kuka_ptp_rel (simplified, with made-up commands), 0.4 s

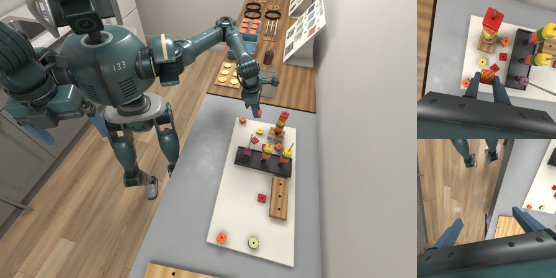R joints 139 8 -108 72 -41 98 -120, 416 -2 1292, 0 0 -100, 0 100 0, 110. L joints 90 130 -88 131 -105 83 64, 196 550 1023, 14 27 -95, 89 -46 0, 28. Torso joints 439. Base. Camera 742 250 1659, -57 9 -81, 18 98 -1

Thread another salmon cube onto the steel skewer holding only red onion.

R: PTP_REL {A1 -0.04, A2 0.12, A3 -0.04, A4 0.31, A5 -0.05, A6 -0.22, A7 0.09}
L: PTP_REL {A1 2.51, A2 -17.83, A3 8.63, A4 -0.32, A5 4.77, A6 14.10, A7 15.37}
L: GRIP(24.4)
SET_torso({t1 1.3})
